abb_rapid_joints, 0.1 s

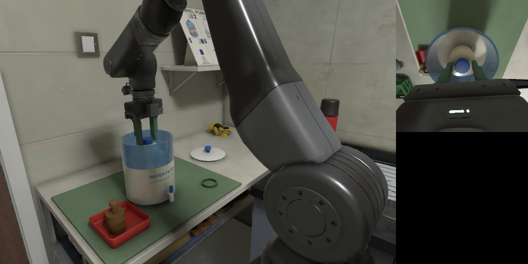R joints -9 39 77 0 64 -10, 599 20 201, 0 0 -100, 32 -95 0, 47. Torso joints 434. Camera -67 288 439, 78 -54 -30, -57 -82 -1
MoveAbsJ [-9.1,39.2,77.1,-0.1,63.7,-9.5], vmax, fine, tool0;
g_MoveTo 47.5;
Set_torso [434.0];

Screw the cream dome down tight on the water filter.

MoveAbsJ [-9.1,39.2,77.1,-0.1,63.8,-34.5], vmax, fine, tool0;
